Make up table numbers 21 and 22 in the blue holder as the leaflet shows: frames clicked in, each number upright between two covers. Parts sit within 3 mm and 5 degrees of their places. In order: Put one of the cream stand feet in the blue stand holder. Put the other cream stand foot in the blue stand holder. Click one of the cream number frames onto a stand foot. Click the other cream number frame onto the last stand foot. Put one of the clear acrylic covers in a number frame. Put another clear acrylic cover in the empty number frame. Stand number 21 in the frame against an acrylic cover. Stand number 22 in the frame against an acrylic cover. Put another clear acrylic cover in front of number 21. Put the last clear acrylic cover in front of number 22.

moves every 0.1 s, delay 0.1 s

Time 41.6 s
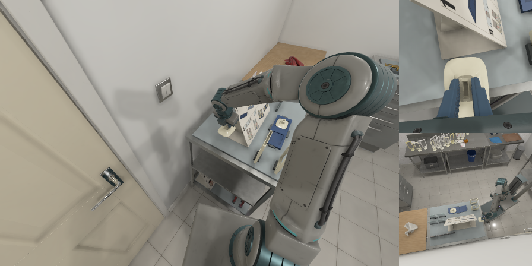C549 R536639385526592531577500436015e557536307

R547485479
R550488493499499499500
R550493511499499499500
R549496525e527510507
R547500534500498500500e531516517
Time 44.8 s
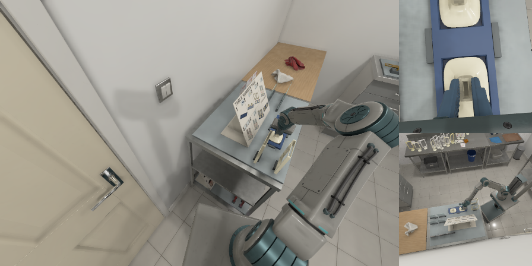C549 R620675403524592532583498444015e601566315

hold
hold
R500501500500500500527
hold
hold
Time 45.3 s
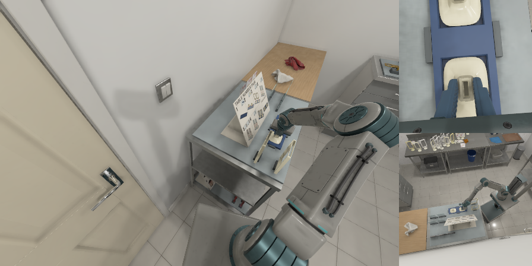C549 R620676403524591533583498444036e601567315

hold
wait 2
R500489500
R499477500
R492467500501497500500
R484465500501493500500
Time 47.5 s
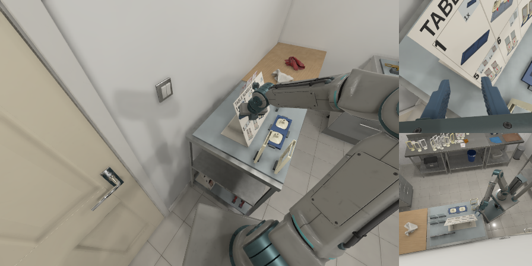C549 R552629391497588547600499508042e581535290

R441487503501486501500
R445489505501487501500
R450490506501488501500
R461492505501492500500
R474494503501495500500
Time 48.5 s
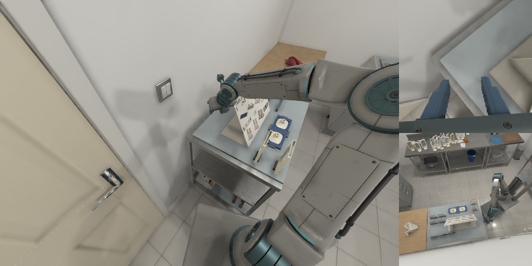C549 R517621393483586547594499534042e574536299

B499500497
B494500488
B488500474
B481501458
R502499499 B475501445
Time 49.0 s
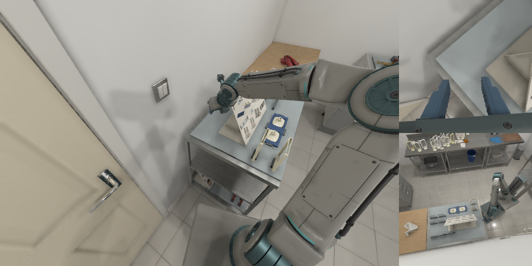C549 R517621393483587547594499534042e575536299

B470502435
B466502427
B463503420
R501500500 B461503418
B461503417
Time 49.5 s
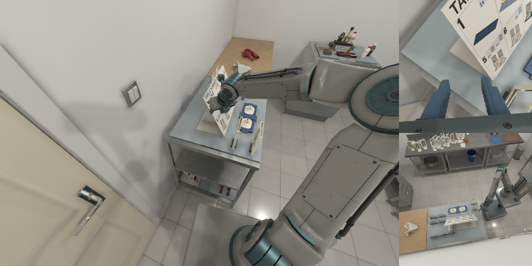C549 R518621394483586547594499534042e573536302

B462503420
B464503423
B468503431
R499500500 B472502442
R499500500 B478502455
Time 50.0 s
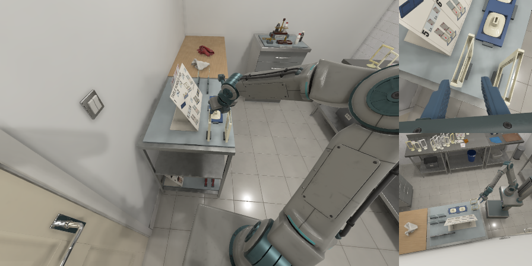C549 R518621394483586548594499534042e574536301

R498500500 B483501468
B490501480
B498501491
R499500501 B508501488
R499501501 B519500475
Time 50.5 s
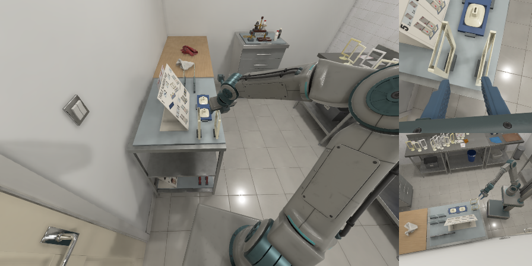C549 R517620394483586548594499534042e575536299

R501501501 B530499456
R503501501 B540498440
R503500502 B548497429
B554496422
R501500501 B557496417
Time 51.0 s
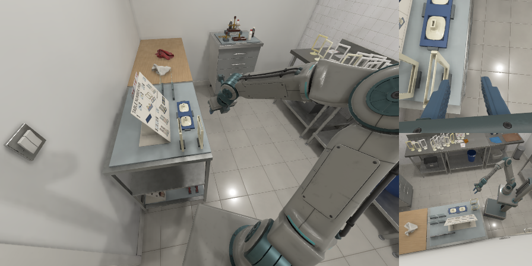C549 R518621394484586548594499534042e573536297

B558495417
B557495419
R501500499 B554496424
B548496435
B540497445
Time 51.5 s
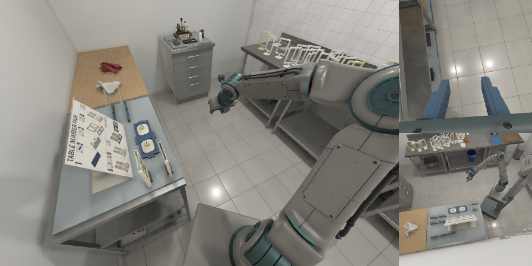C549 R518621393483586547594499534042e573536297

R499499499 B530498459
R498499499 B519499477
B508499492
R497499498 B503499500
R499499498 B506499504
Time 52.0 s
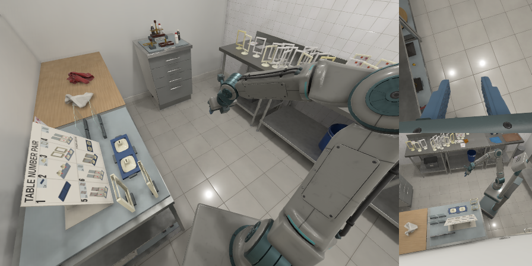C549 R517621393483586547594499534042e575536299

B512499506
B518499508
B523499512
B528499515
B533500518
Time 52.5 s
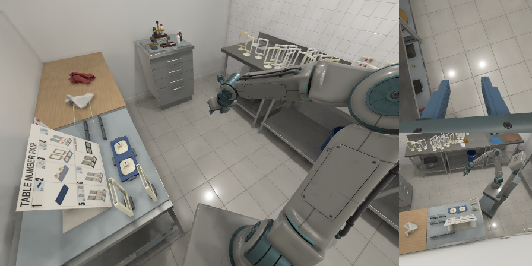C549 R517621394483586548594499534042e574536298

B537500520
B542500523
B546501524
B551501527
B555501528
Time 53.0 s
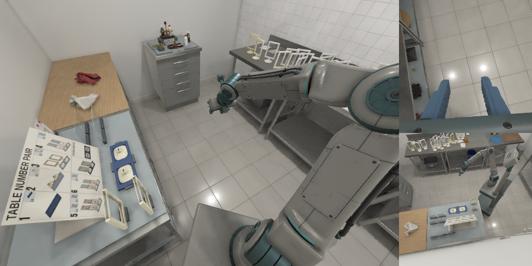C549 R517621393483586548594499534042e574536299

R499500500 B558502528
B561502531
B565502532
B569502531
B571503533
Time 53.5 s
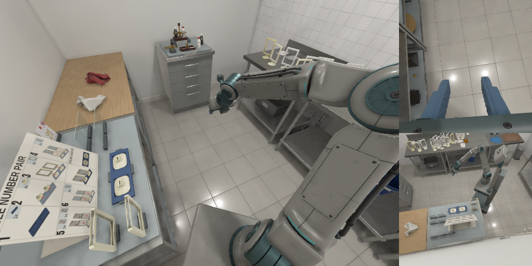C549 R517621393483586548594499534042e574536299

B573503534
B575503534
B578503533
B579503534
B580503533
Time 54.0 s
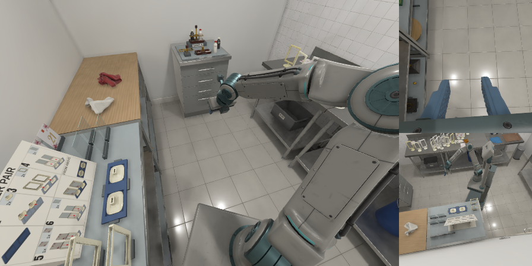C549 R517621393483586548594499534042e574536299

B581503533
B582504534
B582504534
B581503533
B581503530
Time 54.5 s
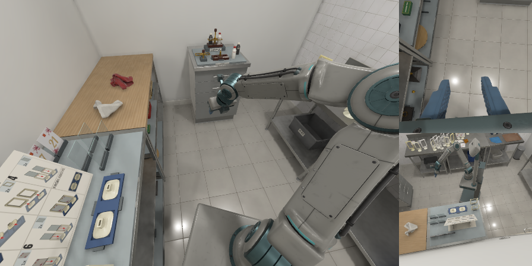C549 R517621393483586547594499534042e574536295

B580503532
B580503533
B578503532
B576503531
B574503531
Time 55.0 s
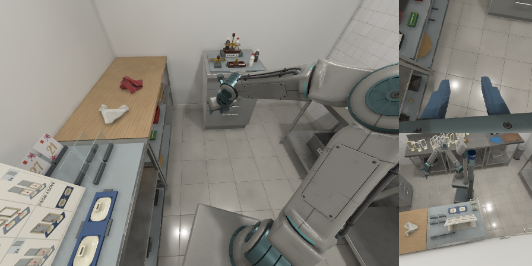C549 R517621393483586547594499534042e574536295

B572502528
B569502527
B566502527
B563502527
B559502524
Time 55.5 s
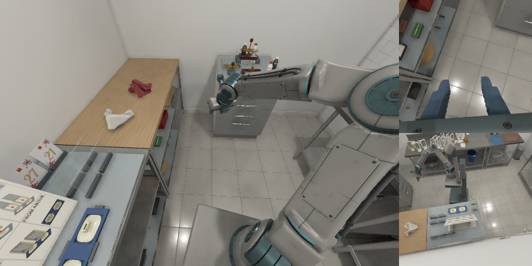C549 R517621393483586547594499534042e574536299

B555502522
B552502521
B548501519
R501500500 B543501516
B539501514
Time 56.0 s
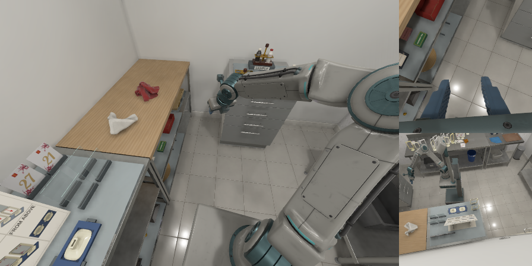C549 R517621393483586547594499534042e574536296

B534501513
B530501510
B524501507
B520500505
B514500503
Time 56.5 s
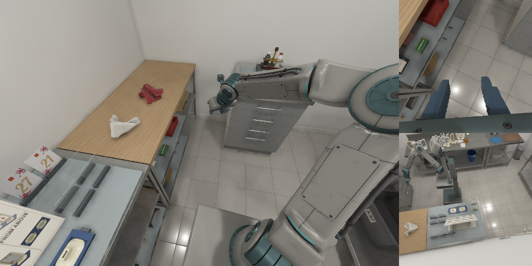C549 R517621393483586547594499534042e574536298

B509500503
hold
B502500505
B503500511
B507501519
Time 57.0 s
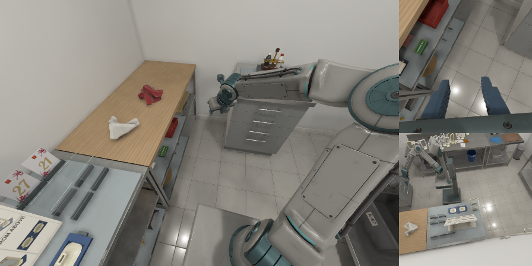C549 R517621393483586548594499534042e575536299

B510501525
R499500500 B513501530
B515501534
R499500500 B518501541
B521501547
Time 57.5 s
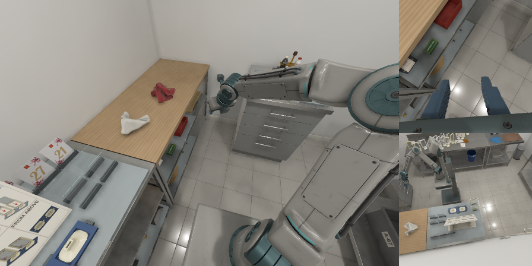C549 R517621393483586548594499534042e575536298

B523501552
B525502557
B527502563
R499500500 B530502568
B532502571
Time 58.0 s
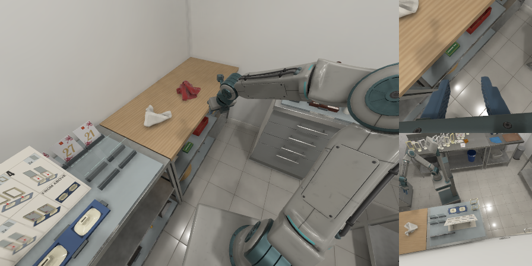C549 R517621393483586548594499534042e575536297

B533502576
B534503582
B535503585
R499500500 B537503587
B538503587
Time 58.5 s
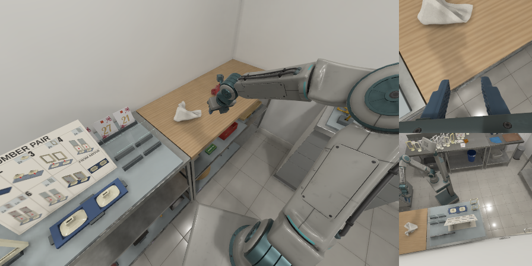C549 R517621393483586548594499534042e575536296

B538504590
B538504593
B538504592
B539504589
B539504589
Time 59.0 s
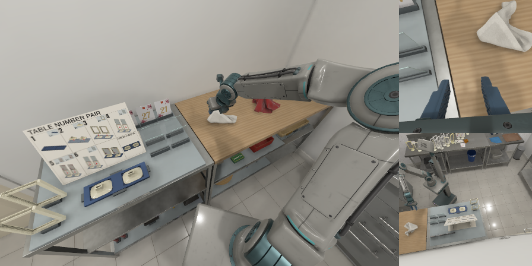C549 R516621393483586547594499534042e575536296

B538504588
B537504586
B536504583
B535504579
B533503575
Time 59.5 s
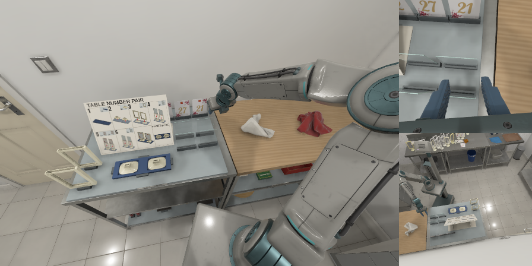C549 R516621393483586547594499534042e575536296

B531503570
B529503566
B528503562
B526502556
R501500500 B524502549
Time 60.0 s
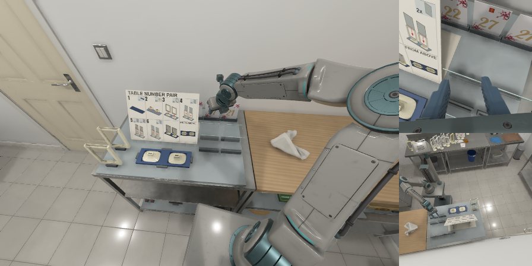C549 R516621393483586547594499534042e575536297

B521502544
B519502540
B516501534
R501499500 B513501528
B510501522
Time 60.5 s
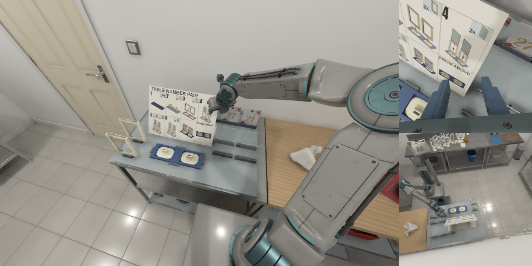C549 R517621393484586547594499534042e575536298

B507501518
R501500499 B504501512
hold
hold
hold
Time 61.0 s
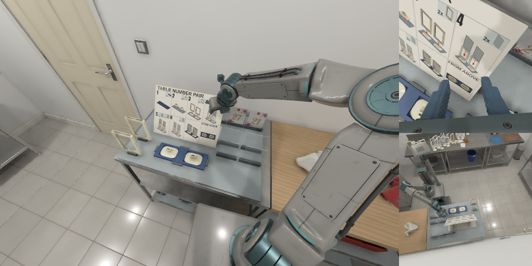C549 R517621393483586548594499534042e574536299

hold
hold
R500500500
hold
hold
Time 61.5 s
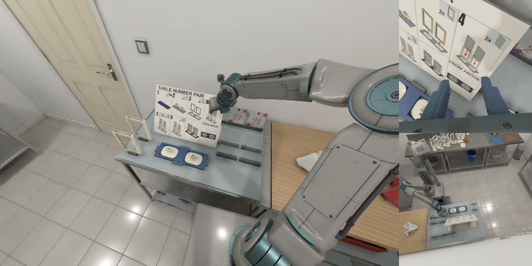C549 R517621393483586548594499534042e574536299

hold
hold
R489500498500500500497 B500500500
R476501496500499501500
R458502495499494501500
R448503494499489502500
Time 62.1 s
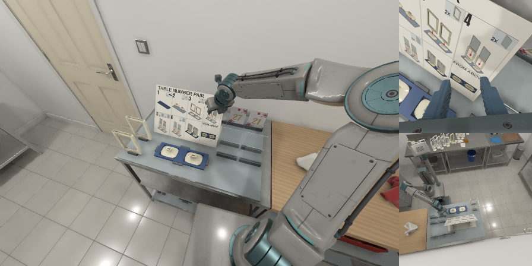C549 R513621393483586547594500535039e572536300

R442503493500484501500
R441502490502481500500
R439500489502480499500
R439499490501481499500
R439501496498482501500
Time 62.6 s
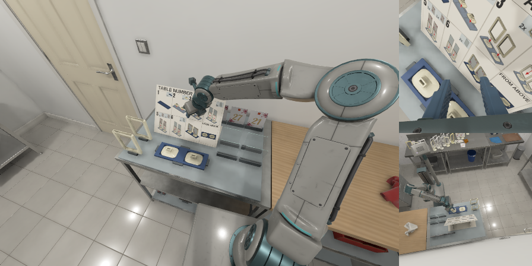C549 R488622389472586543583500555039e566541311

R439503502495482503500
R440505507492483504500
R442505508490483505500
R445505506491485505500
R449504504493486505500e473558540
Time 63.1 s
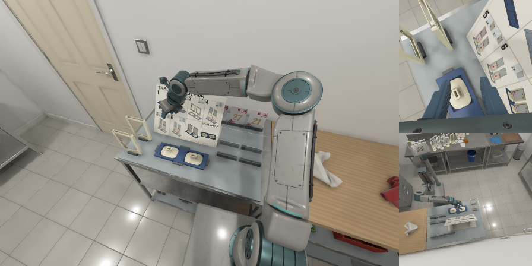C549 R455624389457588522560509580039e555558332

R451503500495487504500e473571540
R453503496497488503500e468576535
R453502490500489503500e462570524
R454500477507492503500e468543512
R456499469512495503500e479511501
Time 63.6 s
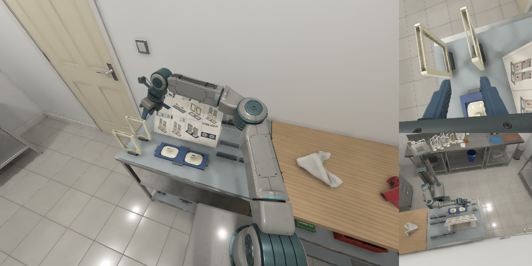C549 R432626388450586505542519589039e539590348

R460496464515496503500e484490496
R465498466514496502500e485488495
R472502477510496502500e486495497
R479504488505496502500
R490503496502497501500
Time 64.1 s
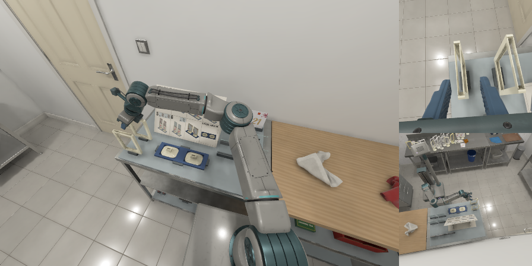C549 R411626373445582517532501595039e529591348

hold
hold
R501500500
hold
R498506500
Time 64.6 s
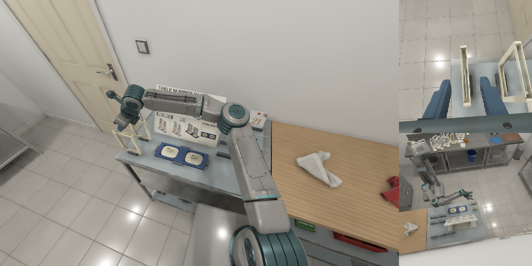C549 R408626372444581517529500596039e527592348

R494513501
R489523503499501500500
R486528504e489517501
R486529503e488519501
R487526504500500501500
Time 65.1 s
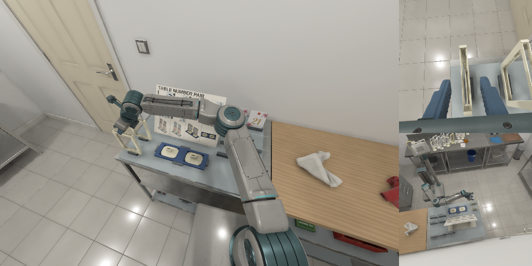C549 R405633373444581517530501595039e524596348

R488521503
R490517503
R494511502
hold
R500500500
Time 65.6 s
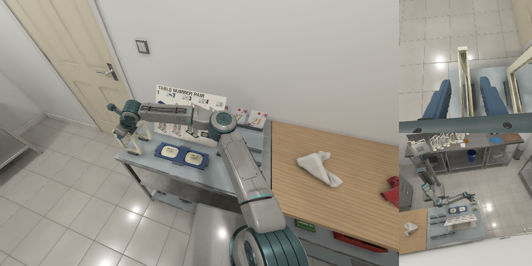C549 R399644374444581517530501595039e519602348

R500499499500500500461
R500500500
hold
hold
hold
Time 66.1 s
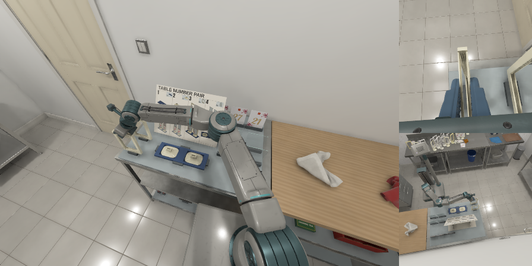C549 R399645374443581517530501595012e519602348

hold
R501490499
R504481498501500500500
R516478494504501503500e522487503
R529486489507503506500e542489506
R537492485509505510500e554492507
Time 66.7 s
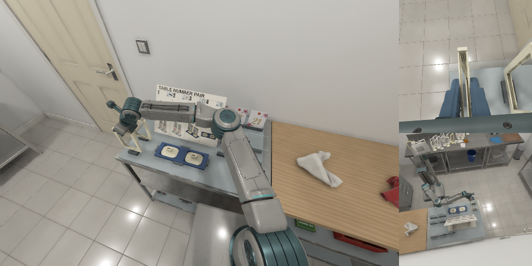C549 R401639373443580519531499595012e522598348

R538496481511505513500e556493504
R536498479511505514500e555502503
R536499480511504515500e551514502
R539498482509502516500e555528501
R542497484507499517500
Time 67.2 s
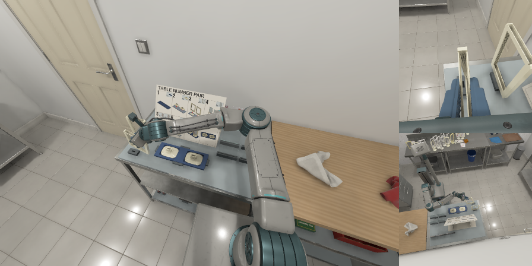C549 R421637364428558539541489591012e549598351

R547494490501494516500
R549494496495490513500
R553494502491488507500e569482472
R553494505491488502500e556449466
R548494506493493498500
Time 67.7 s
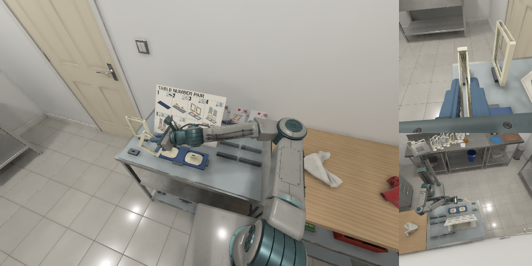C549 R446634361413542527530501595012e581606344

R542495505496497496500
R538497504497500494500e512437466
R541496505498502490500e517463470
R545496503498503485500e524488475
R540497501497501482500e523508486
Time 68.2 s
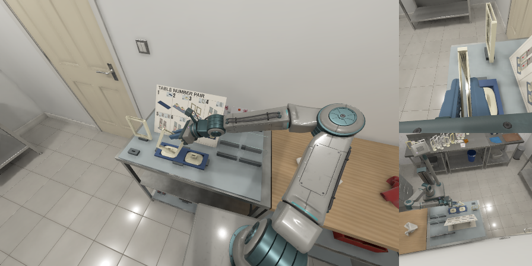C549 R467632363418553521528504596012e595577327

R531497501496500481500e514521499
R525498502496500480500e508535511
R526499503495501481500e503543517
R525501503496501486500e503547516
R522504503498500491500e503551513
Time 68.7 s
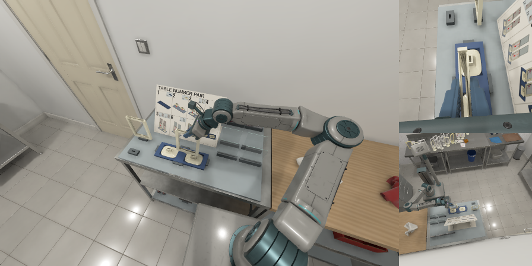C549 R483631364439577517530502596012e603588326

R514505501499500496500e504539507
R506503501e500520504
hold
hold
hold
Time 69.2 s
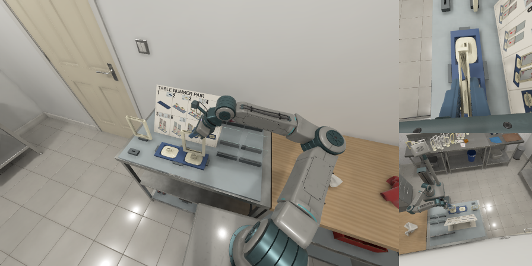C549 R488632364443581516530502595012e604603330

R499504499
R497509498
R497512499
R499511500
R500507500
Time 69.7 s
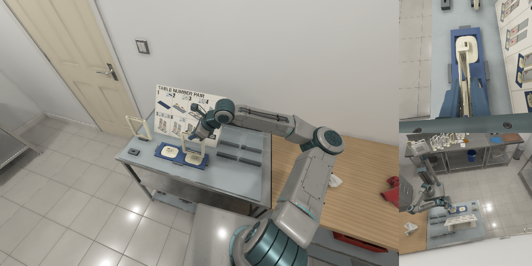C549 R487636364443581516530501595012e603604330

hold
hold
hold
R501503500
R501507500
R500509500
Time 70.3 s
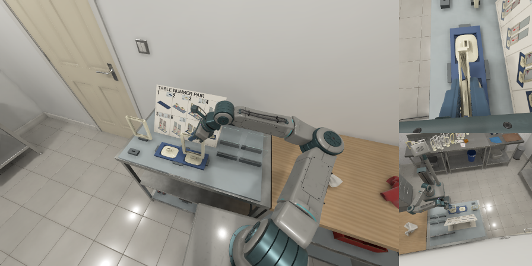C549 R487638364443581516530502595012e604605330

R500510500
R499513500
R499515501e498508502
Re499510502
R499513501
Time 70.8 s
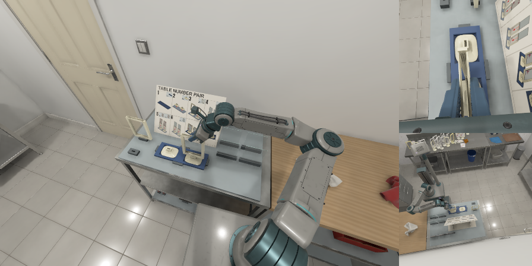C549 R487638365443580517530501595012e604606331

R499509501
R499504500
R499498500
R499494500
R500493500
